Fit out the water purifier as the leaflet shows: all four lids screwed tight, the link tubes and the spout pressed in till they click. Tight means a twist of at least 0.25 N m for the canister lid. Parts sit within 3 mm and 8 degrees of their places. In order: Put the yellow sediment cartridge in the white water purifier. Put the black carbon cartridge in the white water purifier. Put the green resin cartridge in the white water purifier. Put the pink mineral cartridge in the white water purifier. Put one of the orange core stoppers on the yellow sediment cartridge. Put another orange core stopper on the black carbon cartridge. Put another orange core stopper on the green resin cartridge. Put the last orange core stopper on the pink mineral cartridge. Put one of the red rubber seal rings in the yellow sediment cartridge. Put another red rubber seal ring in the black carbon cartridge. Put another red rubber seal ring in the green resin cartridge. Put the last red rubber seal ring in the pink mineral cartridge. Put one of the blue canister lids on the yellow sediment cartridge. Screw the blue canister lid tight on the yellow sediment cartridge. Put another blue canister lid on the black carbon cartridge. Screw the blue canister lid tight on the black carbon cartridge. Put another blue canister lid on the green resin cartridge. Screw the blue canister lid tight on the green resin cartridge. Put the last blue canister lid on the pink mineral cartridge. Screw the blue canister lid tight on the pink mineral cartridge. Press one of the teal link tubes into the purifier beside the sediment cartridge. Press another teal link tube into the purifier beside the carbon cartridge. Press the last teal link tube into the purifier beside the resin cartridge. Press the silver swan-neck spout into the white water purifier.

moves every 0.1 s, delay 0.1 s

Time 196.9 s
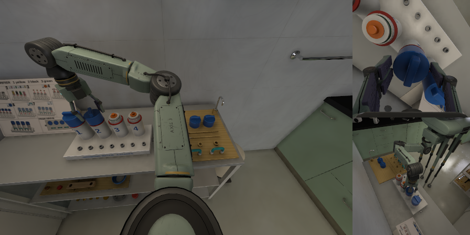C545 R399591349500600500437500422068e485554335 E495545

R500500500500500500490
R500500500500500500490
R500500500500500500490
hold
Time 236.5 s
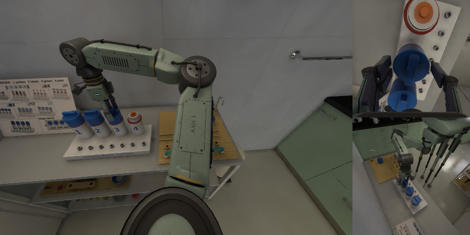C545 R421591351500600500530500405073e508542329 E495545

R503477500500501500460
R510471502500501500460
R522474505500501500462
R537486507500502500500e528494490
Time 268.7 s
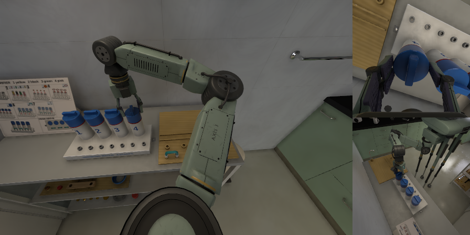C545 R443591353500600500407500462065e527549327 E495545

R500501500500554500500
R499501500500555500500e501495497
R499501499500554500500
R499500500501554500500e501501500
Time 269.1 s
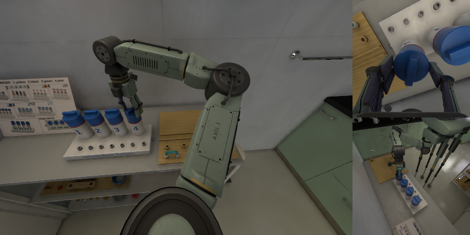C545 R443591353500600500406501534065e528544324 E495545

R499501500501554500500
R499500500500555501500e501502501
R499501500501554501500e501501500
R499500500501555500500e501503501
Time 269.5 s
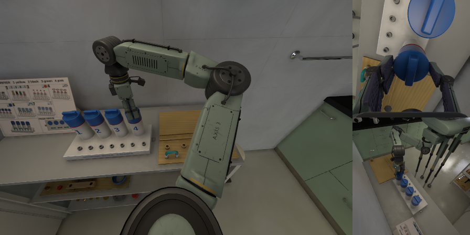C545 R443591353500600500471501596065e528544324 E495545

R499500500501554500500
R499500500501554500500e501500500
R499501500501555500500
R499500500501555500500e500502501
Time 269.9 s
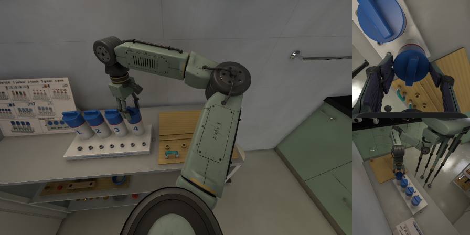C545 R443591353500600499551501586065e528544324 E495545

R499501500501555500500
R499500500501555499500e499500500
R499501500501553499500e499500500
R499500500500555499500e499501501
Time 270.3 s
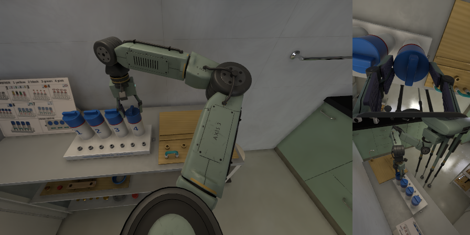C545 R443591353499600500598501520065e528544324 E495545

R499501500500554499500e499498500
R499500500500553499500e499500501
R499501500500554499500e498499500
R499500500500552500500e498501501
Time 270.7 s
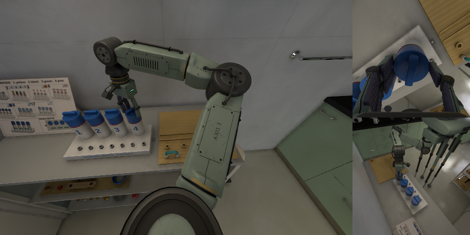C545 R443591353500600500581500441065e528544324 E495545

R499500500500540500500
R499500500500528500500
R499500500500518500500
R500500500500512500500
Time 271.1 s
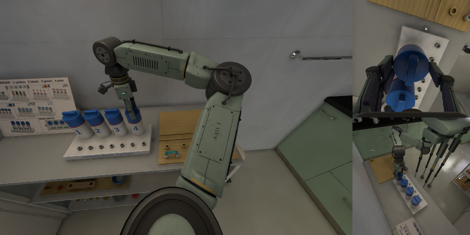C545 R443591353500600500531500405065e528543324 E495545

hold
R499500500500504500500
hold
hold
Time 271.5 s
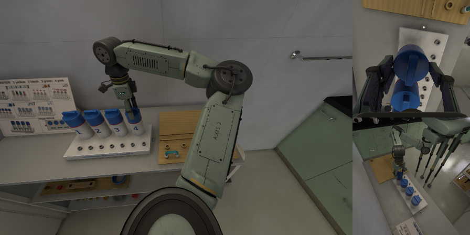C545 R443591353500600500523500403065e528542323 E495545

R500500500500502500514
R500500500500502500508
hold
R500500500
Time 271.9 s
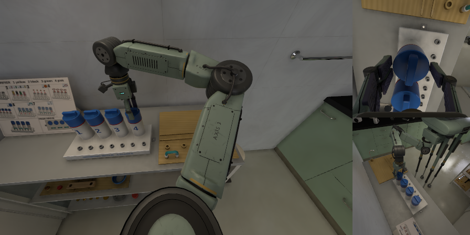C545 R443591353500600500522500402071e528542323 E495545

R500496500
R500488500
R505480496500493500460
R514477489500479500460
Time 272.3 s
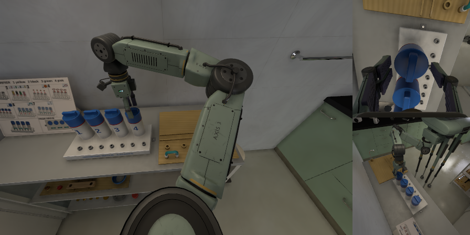C545 R443589353500600500521500402073e528541323 E495545

R522481484499466500460
R528490480499457500465e525514493
R529498479500454500500
R528503480500452499500e526518492
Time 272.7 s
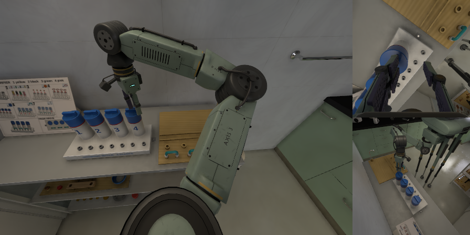C545 R454581345499600500569501428042e535544320 E495545

R526507481499451499500e525511488
R523510483499452499500e524504484
R522513484500453499500e523502482
R521514484500452499500e524504481
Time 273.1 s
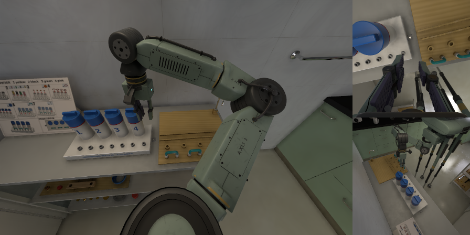C545 R465584337500600501600500494028e547549315 E495545

R521513485499453499500e522506482
R522514484499452500500e522507480
R522515483499452500500e523506477
R522515484499453499500e522501474
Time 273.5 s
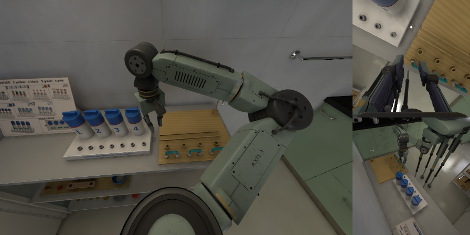C545 R474591330499600500578500562028e557552306 E495545

R523518484500453499500e522505473
R524521482500453500500e523513473
R522523484499458500500e521512473
R518524487499466500500e515514479
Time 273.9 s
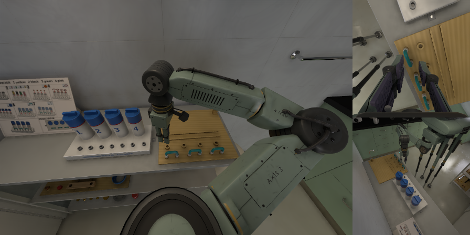C545 R485599322500600500519500598028e567556294 E495545

R511521491500477499500
R504515496500490500500
R501510499
R500505500
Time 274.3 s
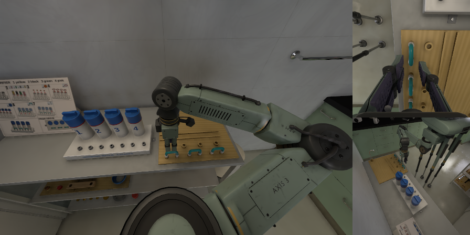C545 R489608319500600500491500600028e572562288 E495545

hold
hold
R500500501
hold
hold
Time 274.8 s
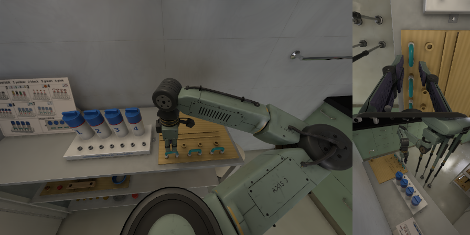C545 R489608319500600500491500600028e572563288 E495545

R501506500
R502512499
R502517499
R501520500
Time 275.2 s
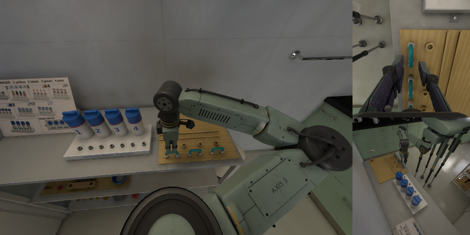C545 R489610319500600500491500600028e573565288 E495545

R501520500e501505498
R501517500e501504498
R500511500e501506500
R500507500
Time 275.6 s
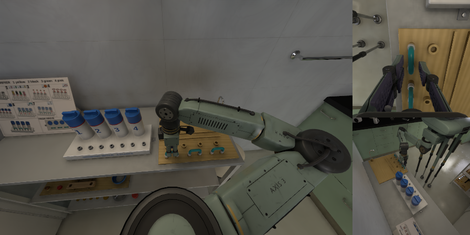C545 R489619319500600500491500600028e574568288 E495545

hold
R500501500
R500500500500500499472
hold
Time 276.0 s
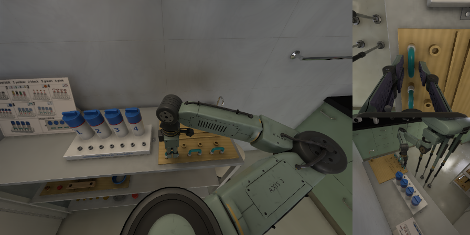C545 R489621319500600500491500600028e574569288 E495545

hold
hold
hold
hold
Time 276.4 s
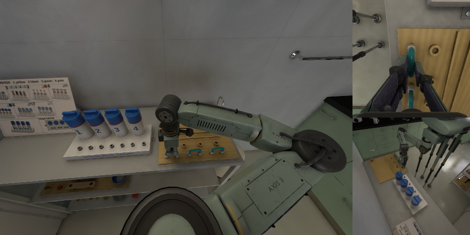C545 R489621319501600500491500600012e574569288 E495545

hold
hold
hold
hold
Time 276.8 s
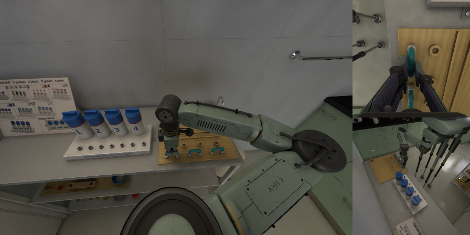C545 R489621319501600500491500600011e574569288 E495545

R500494500
R500488500
R500481500
R497476500
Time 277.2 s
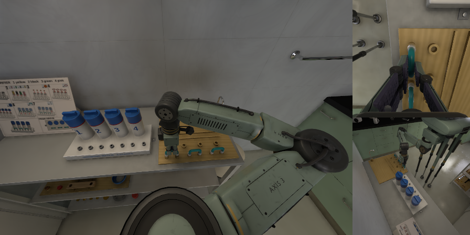C545 R489618319501600500491500600011e573568288 E495545

R486474501e491480512
R473474502
R461482503500500500500
R452489503e464476540
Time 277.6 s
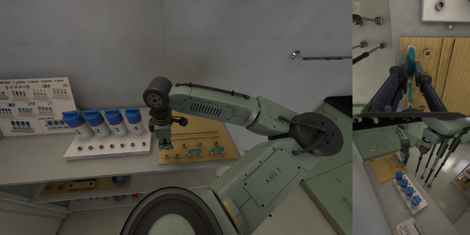C545 R481606320501600500491500600011e568559294 E495545

R447493503e458477541
R447495503e456481538
R448496504e454485534
R447497504e451496536
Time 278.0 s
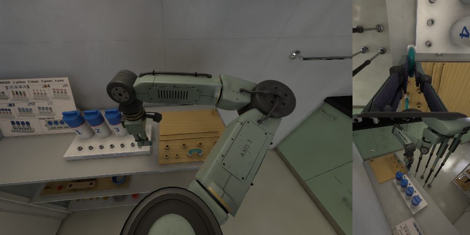C545 R458603321501600500491500600011e550550312 E495545

R446497504e449507536
R447497504e449502528
R448497503e449494520
R447497503e449493515
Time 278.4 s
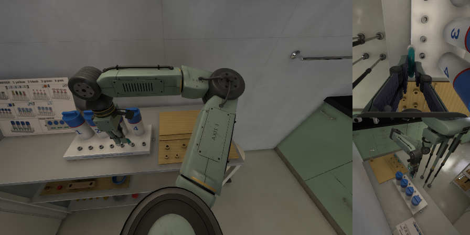C545 R435602322501600499491501600011e527548326 E495545

R447497504e448498513
R447497504e447510514
R448497504e448512511
R448498504e449505504
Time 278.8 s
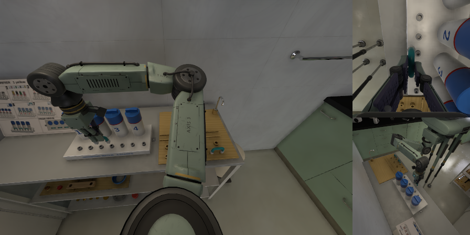C545 R411600324501600499491501600011e503548333 E495545

R449500504e451503500
R453504504e456503497
R462510504
R474514503
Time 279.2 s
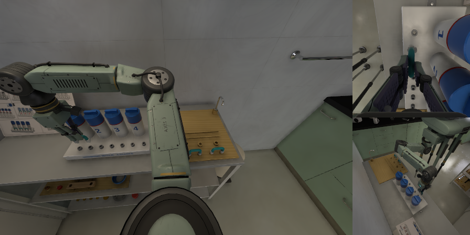C545 R390601325501600499491501600011e480550333 E495545

R487515502
R497513502
R501508501
R501504501
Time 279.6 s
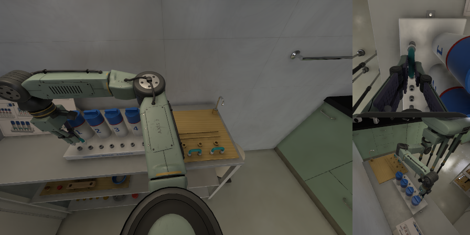C545 R384606326500600500491500600011e474553333 E495545

hold
hold
hold
R500506500
R500511501499499499500
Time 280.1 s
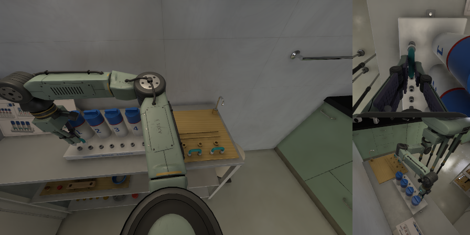C545 R385607326500600500491500600011e474554333 E495545

R500513501e498504501
R500513501
R500512500
R500511500
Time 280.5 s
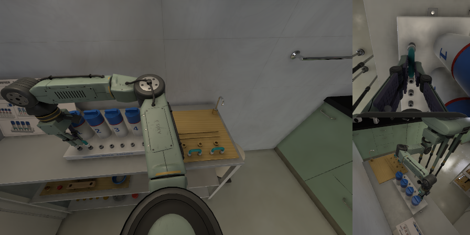C545 R384612326501600499490501600011e474556334 E495545

R500508500
R500505500
hold
hold
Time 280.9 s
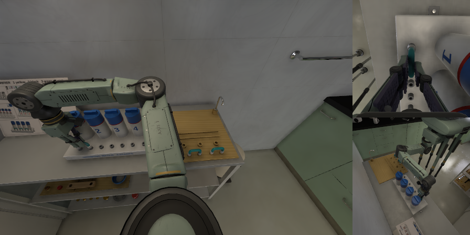C545 R384615326501600499490501600011e474558335 E495545

R500501500
R499499500
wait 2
R499498500500500500514
R499498500500500500513
hold
